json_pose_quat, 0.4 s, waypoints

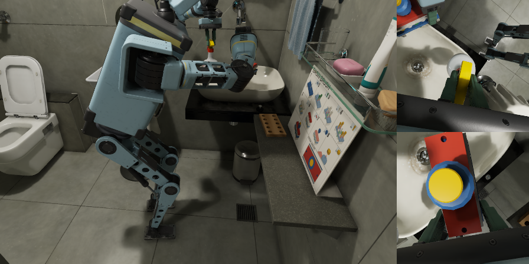R 509 160 152, 17 19 -97, 74 -67 0, 64. L 354 286 275, 3 -26 -96, -99 -16 1, 21. Base. Camera 124 -1007 603, 10 82 -57, 99 -12 1
{"right": {"position": [0.509, 0.160, 0.152], "rotation": [0.051, -0.907, -0.401, -0.117], "gripper": 0.064}, "left": {"position": [0.354, 0.286, 0.275], "rotation": [0.090, 0.756, -0.640, 0.097], "gripper": 0.021}, "base": [0.000, 0.000, 0.000]}

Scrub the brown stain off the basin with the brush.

{"right": {"position": [0.514, 0.145, 0.153], "rotation": [0.051, -0.914, -0.385, -0.118], "gripper": 0.054}, "left": {"position": [0.353, 0.286, 0.276], "gripper": 0.000}, "base": [0.000, -0.002, 0.030]}
